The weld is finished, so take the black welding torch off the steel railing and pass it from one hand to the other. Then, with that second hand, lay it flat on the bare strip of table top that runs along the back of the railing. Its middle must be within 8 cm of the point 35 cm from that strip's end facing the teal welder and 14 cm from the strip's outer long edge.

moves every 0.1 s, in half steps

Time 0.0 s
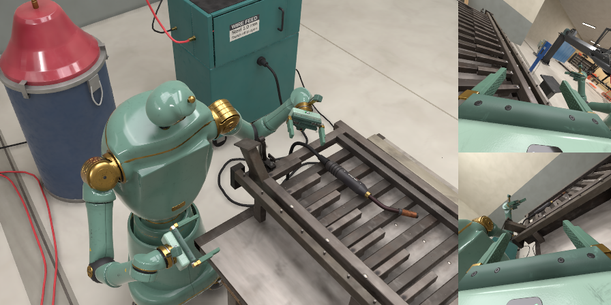C543 R478811487579507560554539425110e388854485 L564804581500507400406466498110e517853646

hold
R499502499499504507500 L506506506507498501500
R499508496496512518494 L514516514517496503493
R497516494493520530500 L524526521528492503500
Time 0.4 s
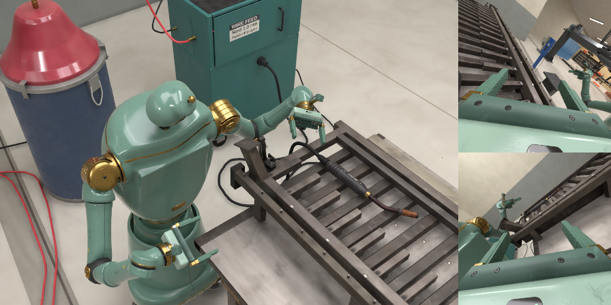C543 R478812487582516555545542421104e387853483 L566807583502516401407465493103e517851648

R494522491491526540495 L531536529538490505494
R492526486490534549500 L539546534548488506500
R489530486488540554494e482446453 L545552540554486506493
R489530486487544555500e493440450 L546554544557484506500
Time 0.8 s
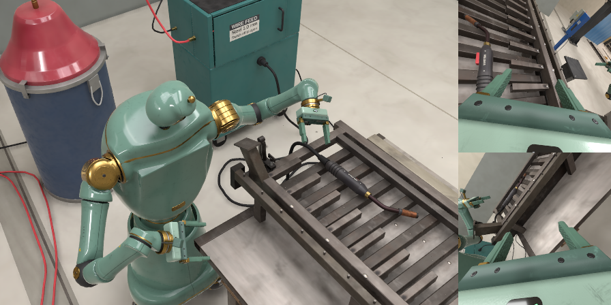C543 R476818484581551530505545411093e381844475 L575818591509551414410467471090e520838660

R487530484487546552494 L548556546557482506493
R485528481485548551500 L549562544558482505500
R482526481484550549495 L549570541558482505494
R483520483484548541500e526404455 L544572530549484505500
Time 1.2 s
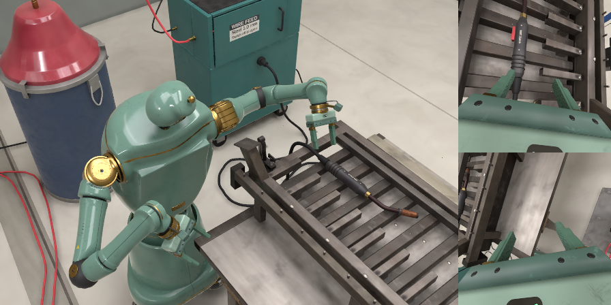C543 R473825480561579496458528414082e384827464 L585832600515582445416481449077e525822667

R486516486486542534494e522404462 L537568517535486502493
R486512489488532525500e521416473 L527554507523490500500
R489508494491522520500e517438483 L517540500514494500500
R494504497494512511500e511462492 L507524499508498500500
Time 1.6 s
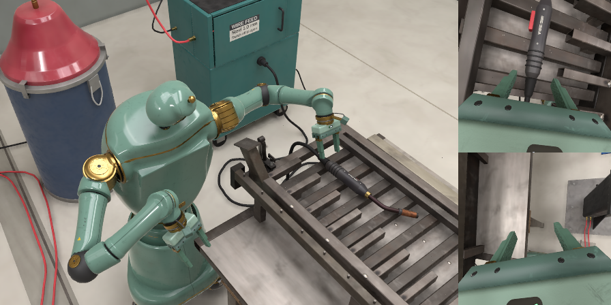C543 R470827477543587477436511424076e388809458 L591843602517590460420489441070e529817667

R497500500499504504500
hold
L500498500
hold
L503508497500498500500
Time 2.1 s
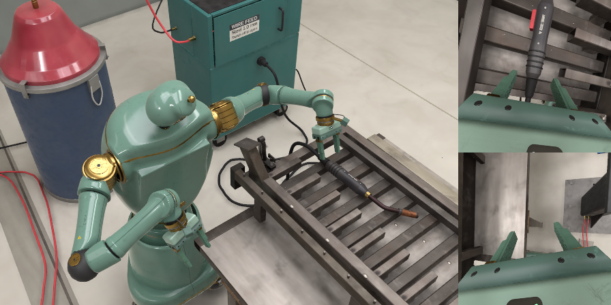C543 R470827477542588476435510424076e389807458 L591844602517590460420489441070e529817667

L503522492
L506536486500498500500
L510546482
L511548480500498500500
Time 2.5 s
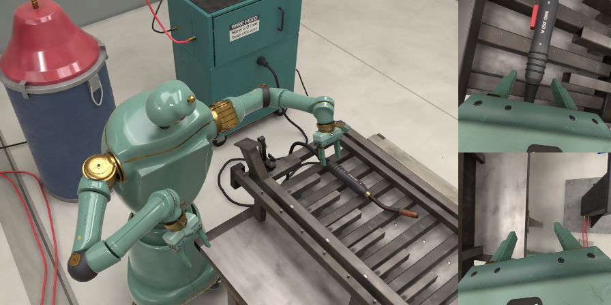C543 R470827477542588477435510424076e389808458 L592851599517590461420489440070e530819665

L509542483e507518487
L506534486
L504524490
L503512494
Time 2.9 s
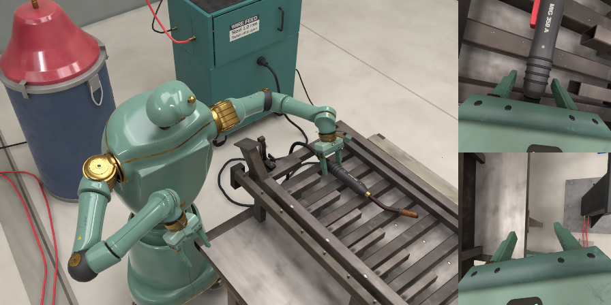C543 R470827477542588477436510424076e389808457 L594859595517590461421489440070e531822663

hold
L500500500
L499500501499500499460
L499500501500500500460
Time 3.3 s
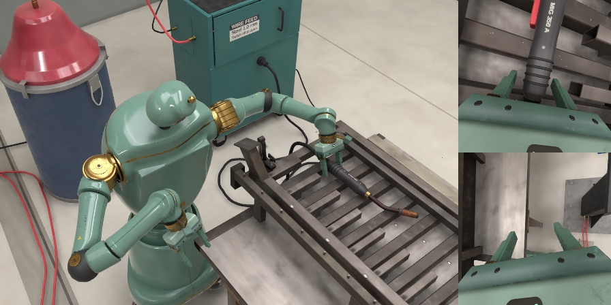C543 R470827477542588477436510424076e389808457 L594860595518590460421489440069e531822663

L500498500500500500460
L500498500501500499460
hold
hold
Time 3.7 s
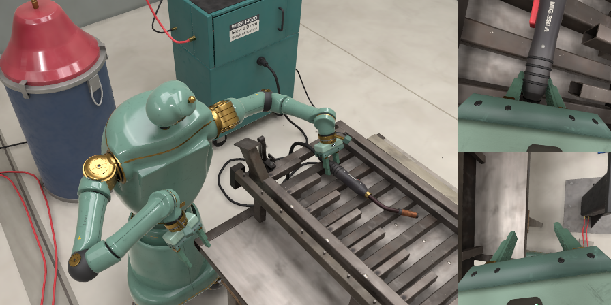C543 R470827478542588477436510424076e389808457 L594860595518590461421490440040e531822663

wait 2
R499494501 L500494500
R499488501e494482503 L500488500e500488503
R499480501e491470506 L500478500497500500500e501476504
R499474501e491466508 L500468500e500468506
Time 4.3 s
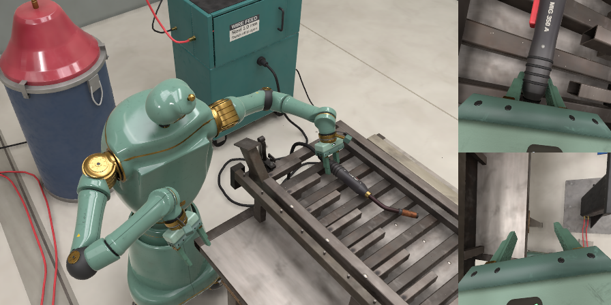C543 R470826478542588476436510424076e388804458 L594859595518590461421490440040e531819664

R499470501e491464508 L500462500e500466506
R496464501e489458511 L499450501e501458507
R494458500499500499500e487452513 L496438504e501450510
R496452501e490448513 L497434503e503448509
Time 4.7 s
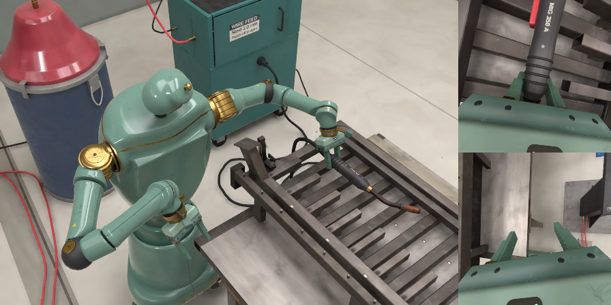C543 R470817478542588476436510424076e386794460 L594850595517590460421489440040e532810665

R496446501e493446513 L499434501e504448507
R497448500e493446513 L497438500500500497500e503450506
R497454500e493450513 L496442501e503450506
R496458501e491454511 L496446501e503452506
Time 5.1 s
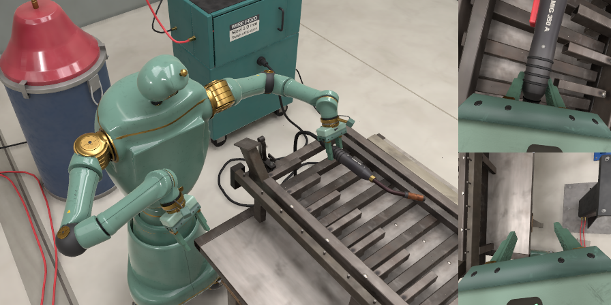C543 R470806478542588476436510424076e384783463 L594839595518590460421490440040e533799666

R497458500e493456510 L497450503e503454506
R497462500e493460510 L499454501e501458504
R497462500e494460511 L499450501e503456503
R497456500e494456511 L496446501e503452503
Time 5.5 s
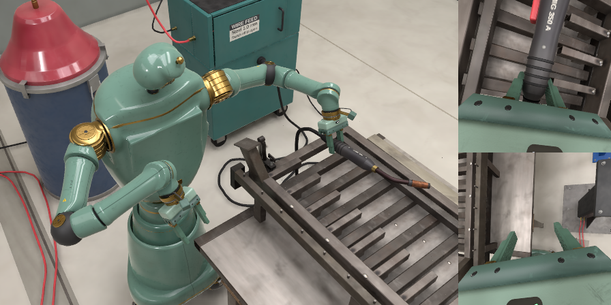C543 R470797478542588476436510424076e383773465 L594830595518590460421490440040e533790667

R496454501e494452511 L496444501e501450504
R496456501e493452510 L496444501e501450504
R497460500e493456510 L499446501e501452504
R497456500e496456510 L496448501e501452504
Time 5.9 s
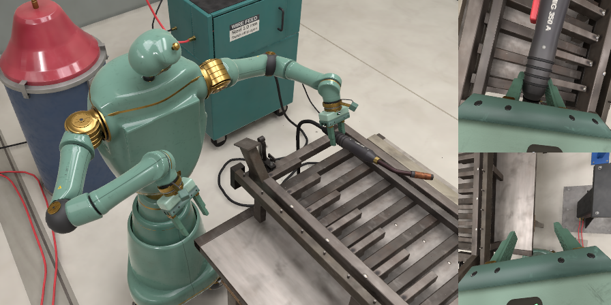C543 R470788478542588476436510424076e382763468 L594821595518590460420490440040e534779668

R497456500e496454510 L496448501e501452504
R496456501e494454508 L496444501e503450503
R496458501e494456508 L497446500e503452503
R497460500e496458507 L499448501500498500500e503452503
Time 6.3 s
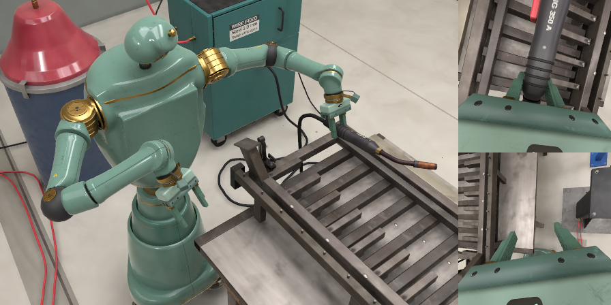C543 R470778478542587476436510424076e381753470 L594811595518590460420490440040e534769668

R496462499e496460507 L497450503e501456501
R496460499e496458507 L496450501e500456503
R496458501e496458507 L496450501e500454503
R496456501e499456507 L496448501e501452501
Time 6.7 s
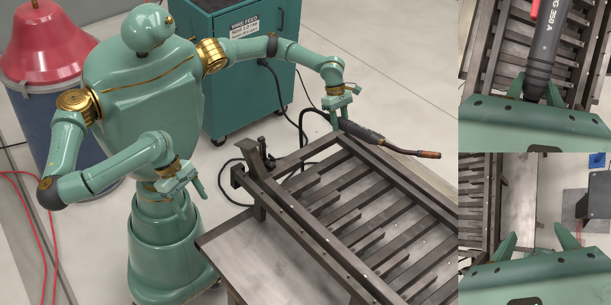C543 R470770478542588476436510424076e380743471 L594803595518590460421489440040e534759669

R497458500e496456507 L496446501e501452501
R496458499e496454507 L496446501e501450501
R496456499e497454506 L496446501e501448501
R496454499e497452506 L497444500e501448501
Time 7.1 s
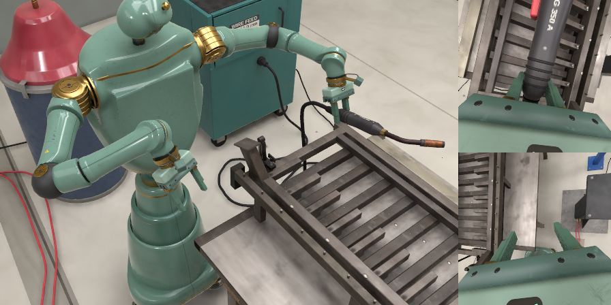C543 R470762478542588476436510424076e380733473 L594795595518590460421489440040e535748669

R496454501e497452506 L496442501e501448501
R496456501e497452506 L496442501e501450501
R494456500e499452504 L496444501e501450501
R496456499e499456504 L497446500e501452501
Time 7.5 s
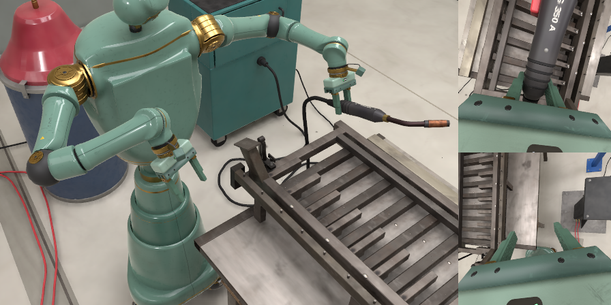C543 R470752478542588476436510424076e379723474 L594785595518590460421489440040e535737669

R496456499e499456504 L496446501e503454500
R497460500e499458504 L496448501e501456501
R496462499e499460504 L496450501e501456501
R494460500e500458503 L497448500e503456500
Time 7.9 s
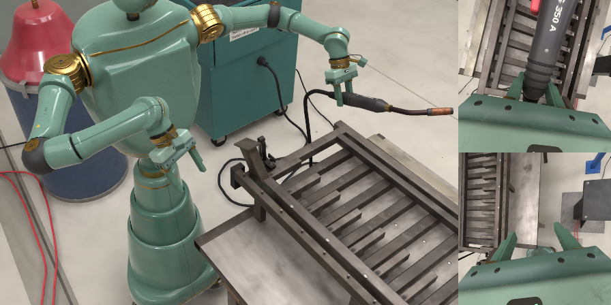C543 R471742478542588476436510424076e379713475 L594775595518590460421489440040e535727670

R494464500501500501500e500462503 L497452500e501460499
R496462499e500460503 L496452501e500458500
R497458500e497456503 L496448501e500454500
R496462501e496456501 L494450500e500452500
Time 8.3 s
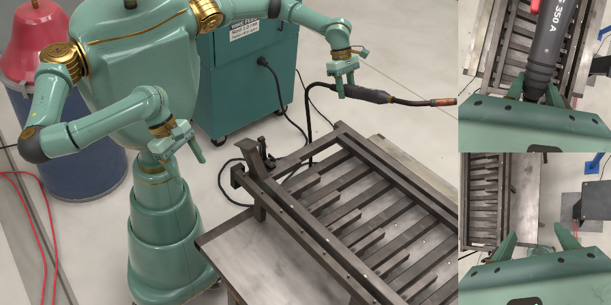C543 R471734478541588476435510424076e379704475 L595766595518590460421489440040e535718670

R494468500e496462501 L494458500e501456499
R494476500e496472501 L496466501e500468500
R496482499e497480500 L497470500e503482497
R497488500e497486500 L494476500e503488500
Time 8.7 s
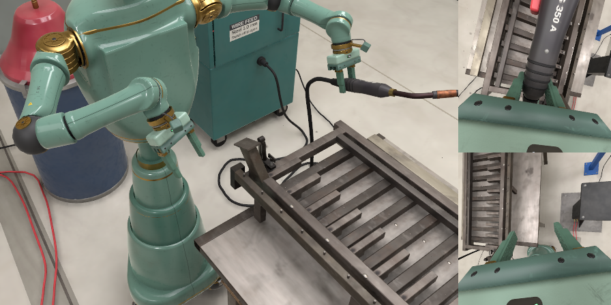C543 R471728478541588477436510424076e378697476 L595761595518590460421489440040e535711670

R496492501 L494482500e503492500
Le503496497
hold
hold
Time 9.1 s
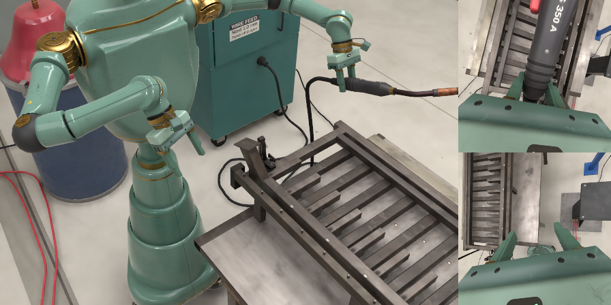C543 R471728478541588476435510424076e378696476 L594760595518590460421489440040e535711670

R494498503501502499500 L480498508500502500500
R494498506503504500500 L463512517501504501500
R491498511501508501500 L447526526501506501500
R489500517503510503500 L436534532501508501500
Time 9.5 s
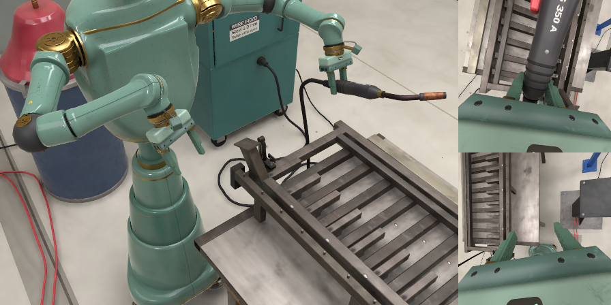C543 R470728479540589476432510427076e379696476 L586766599516590460418490444040e530716673

R487500524504514504500 L425542537500510503500
R486500528504518504500 L416548537500512503500
R487500532506520506500 L411550532501512504500
R486502534507520507500 L405548523501514507500
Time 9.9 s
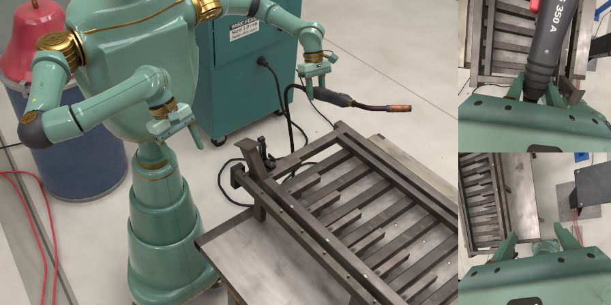C543 R468728486533591474422510438076e382694476 L569778607510591459413488452040e516724681

R486502537507522507500 L402544509501514510500
R486502537507522507500 L400542498503514511500
R486502537507522507500 L395536485503516511500
R486502537507522507500 L397528475500516511500
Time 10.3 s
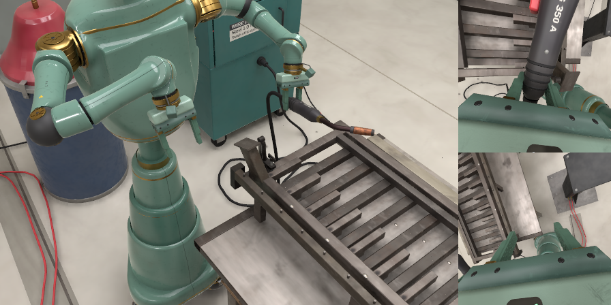C543 R465729494523594474412509452076e388692476 L547789605498592460408482464039e508727685

R486502537507522507500 L398520465500516508500
R486502537507522507500 L399516459500516508500
R486502537507522507500e525480506 L401508454500518506500
R486502537507522507500e525480506 L404504448499520504500
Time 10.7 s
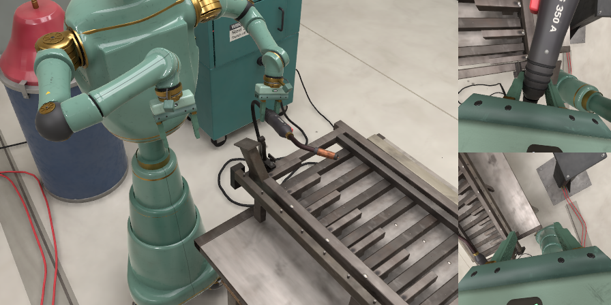C543 R463729502514596475405506469076e394689477 L526794595489592462405478477039e508730683

R486502537507522507500e527488507 L406498444497522503500
R487502538507522507500e527490507 L409494441497522503500e516534465
R488502537507522507500e524486507 L411490436494524503500
R488502537507522507500 L414488433490526501500
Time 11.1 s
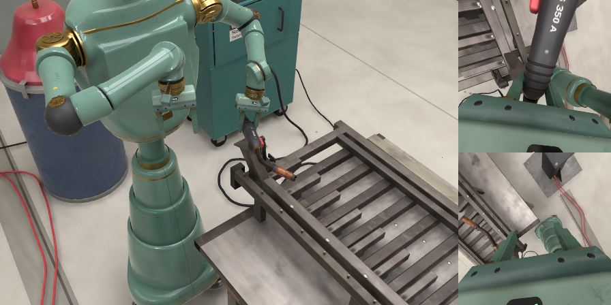C543 R461730511505598478401502486076e399686479 L506795581480591463403478496039e513737675

R490504535507522507500 L417486430487526501500
R493508532507522507500 L420484424486524503500
R497510528507522507500e521504507 L427478417480522503500
R503514523508522506500e520502509 L433474412476520504500e477558436
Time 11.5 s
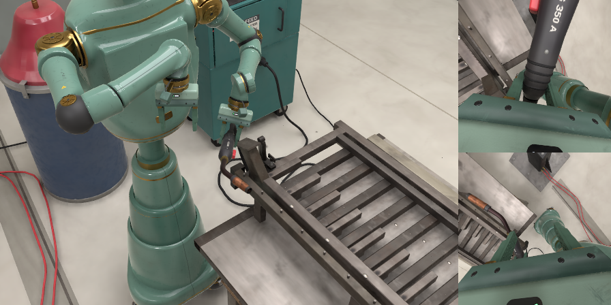C543 R460732517496599483400497503076e405687481 L489793564473587458404479518039e514749661

R508520514507522507500 L443472405472516505500e471552436
R515528510507522507500 L454470399469514505500
R523534503506522506500 L467468395469510505500
R530540499506522506500 L478464395467506507500
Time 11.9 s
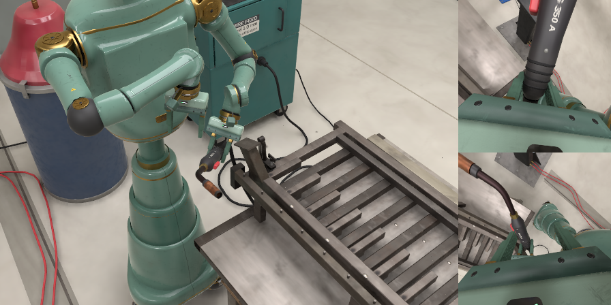C543 R465739519488599489402491520076e410691483 L480789541466576445407482533040e509759645

R534546495507522504500 L488466408470504507500
R537550492507520504500 L495470426474502505500
R535554490506518506500 L499474445479502504500
R535556490504516504500 L500478463484502501500
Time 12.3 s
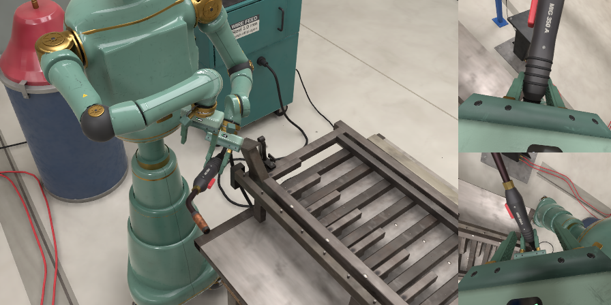C543 R473751517482598496407485534076e416699487 L479785527462565434408483536040e505763635

R533550490503514503500 L499484482
R526542492501510501500 L500488494494502500500
R517534495501506499500
R513524496501506499500
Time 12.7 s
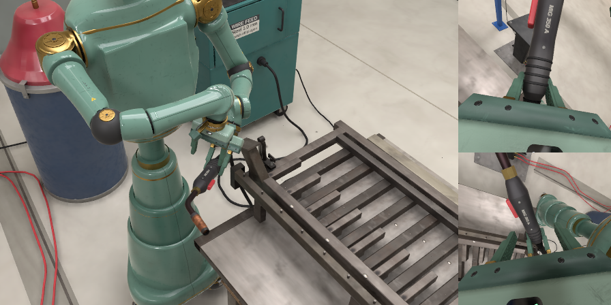C543 R478760516481598500410482540076e420705490 L479784525462564433408483537040e505764633

R506512497
R501504499
hold
hold
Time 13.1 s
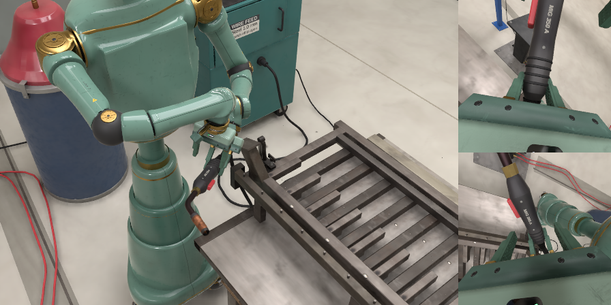C543 R479761515481598500411483541076e421706491 L479784525462564433408483537040e505764633

hold
hold
R497498500
R496496501
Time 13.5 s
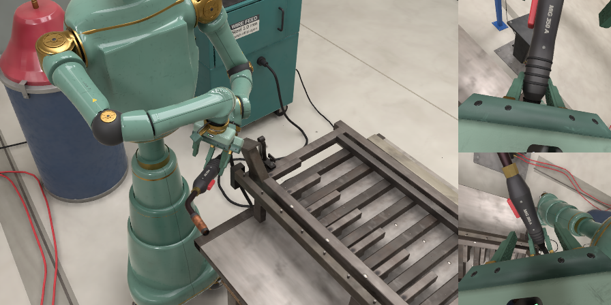C543 R479761515481598500410483541076e421706491 L479784525462564433408483537040e505764633

hold
hold
hold
R500518503501496499500
R501538504501492496500
